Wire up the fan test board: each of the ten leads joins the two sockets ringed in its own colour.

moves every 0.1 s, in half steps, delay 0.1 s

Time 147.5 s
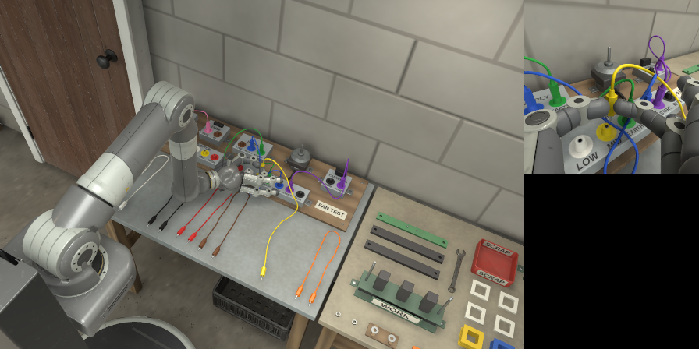C551 R519802504586517547548500412004t500485659i530594677m500512662r470594677e458692454

R492500500
hold
R498500501
hold
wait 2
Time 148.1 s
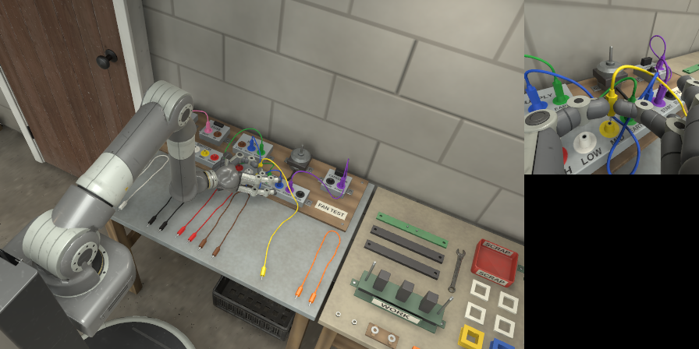C551 R518802504586517548548500412004t500485659i530594677m500512662r470594677e457692455

hold
R500506500
R500510500500502500500
R500508500500514500500
R501504502500526500500
R499500504500530500500
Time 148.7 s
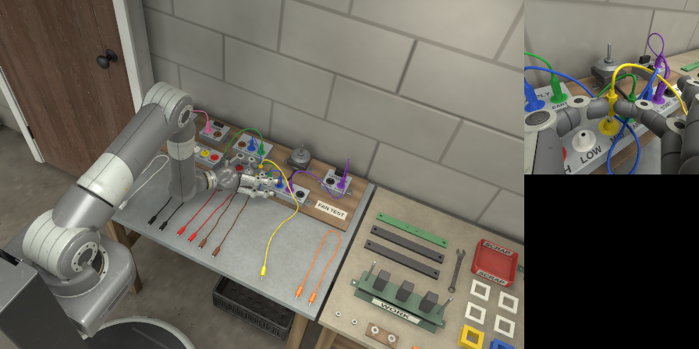C551 R518803504588517544544500410004t500485659i530594677m500512662r470594677e456694456

R499500504500530500500
R501500502500530500500
R501500502500532500500
R499498502500532500500
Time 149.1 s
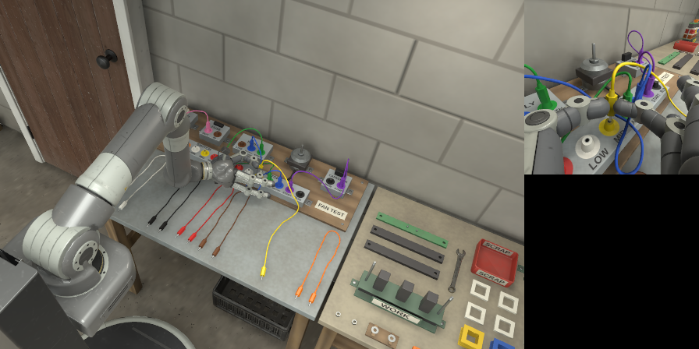C551 R518803504596517523523500403004t500485659i530594677m500512662r470594677e452697458

R501500502500530500500e494524508
R501500502500530500500
R501500504500530500500
R499500504500530500500
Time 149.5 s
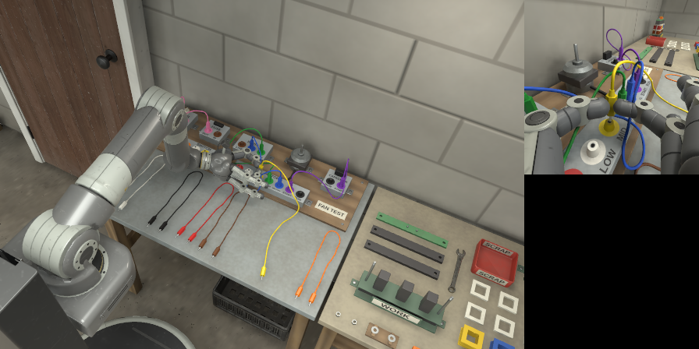C551 R518803504598517500500500400004t500485659i530594677m500512662r470594677e450702461

R501500502500528500500
R502500499500518500500
R500500500
hold
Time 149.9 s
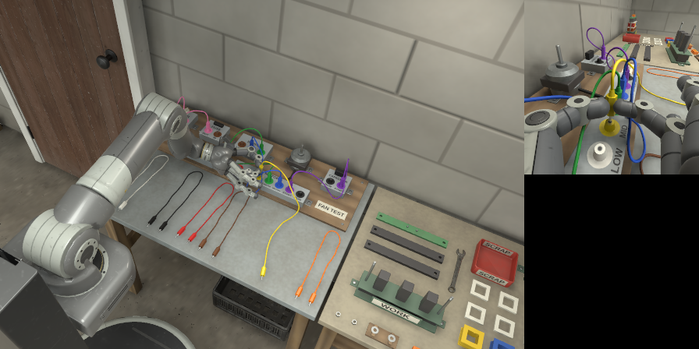C551 R518803504596518481480499402004t500485659i530594677m500512662r470594677e448709462

hold
hold
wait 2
R502500499
R504500501
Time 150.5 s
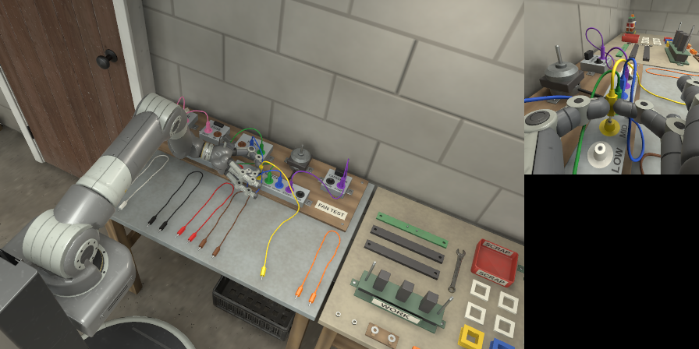C551 R518803504596518480480500402004t500485659i530594677m500512662r470594677e448709463

R504504501
R502508499
R499508498
R498506499
